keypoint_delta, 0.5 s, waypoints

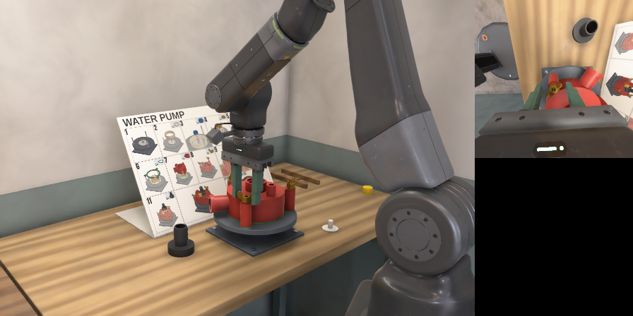R 24 355 929, 0 100 0, -71 0 70, 47. Base. Camera 484, 0 28 96, 100 -1 0

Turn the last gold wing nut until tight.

R500500501517500569486500430
